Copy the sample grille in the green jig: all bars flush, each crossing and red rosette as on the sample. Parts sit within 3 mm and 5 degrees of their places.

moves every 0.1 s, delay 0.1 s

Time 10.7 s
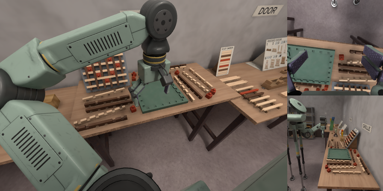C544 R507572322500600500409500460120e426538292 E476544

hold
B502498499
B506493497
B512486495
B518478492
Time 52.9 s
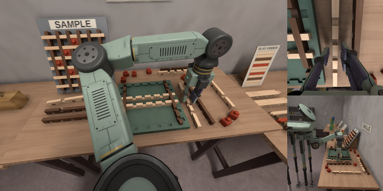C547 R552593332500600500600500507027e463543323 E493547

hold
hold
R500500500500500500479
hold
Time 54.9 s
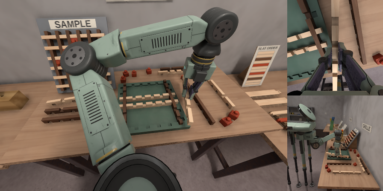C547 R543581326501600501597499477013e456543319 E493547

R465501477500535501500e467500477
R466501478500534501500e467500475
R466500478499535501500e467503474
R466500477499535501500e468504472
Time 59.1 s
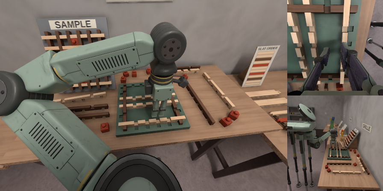C547 R513584313500600499511499401027e426546293 E493547

R530500557
R530501558
R530501558
R530500559
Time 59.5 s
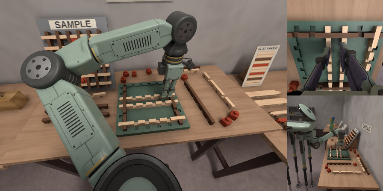C547 R526584337500600499511499401023e441542308 E493547

R530500558
R531501559
R531501559
R531501558
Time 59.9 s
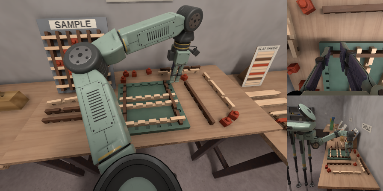C547 R539584362500600498511499401023e459542320 E493547

R530501557
R529501556
R525504548
R520507539
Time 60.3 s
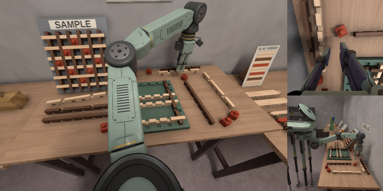C547 R552584386500600498511498401023e482545329 E493547

R512510524
R505511510
R501507503
R500503501
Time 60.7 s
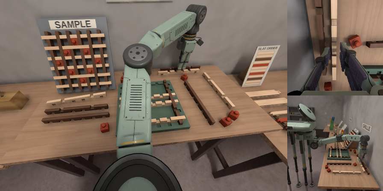C547 R556587394500600499511499401023e495548332 E493547

hold
hold
R496508501
R493514501
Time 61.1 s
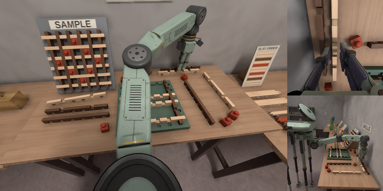C547 R556588394500600500511500401023e494548332 E493547

R494511500
R498504500
hold
hold
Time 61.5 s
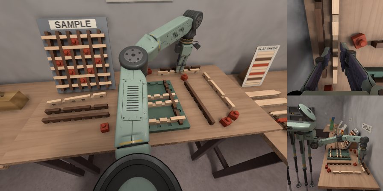C547 R554592394500600500511500401023e491550332 E493547

R500506500
R500511499
R500513500
R500510500
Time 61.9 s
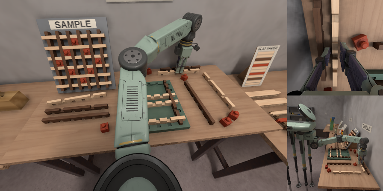C547 R554594394500600500511500401023e491551332 E493547

hold
hold
hold
R500500500500500500483
hold
